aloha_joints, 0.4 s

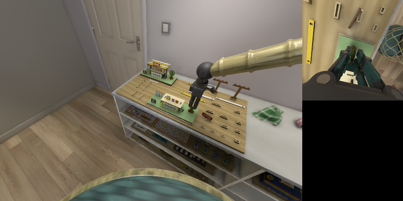R joints 132 35 38 115 114 57 171, 669 -177 114, 0 0 -100, -92 40 0, 17. Torso joints 577. Base. Head 9 44. Camera 133 12 629, 71 11 -70, 15 -99 0
[2.301, 0.613, 0.668, 2.009, 1.995, 0.994, 2.980, 0.15, 0.577, 0.000, 0.000, 0.000, 0.151, 0.768]

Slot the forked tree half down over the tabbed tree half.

[2.301, 0.640, 0.739, 1.926, 2.042, 1.106, 2.640, 0.32, 0.577, 0.000, 0.000, 0.000, 0.153, 0.768]
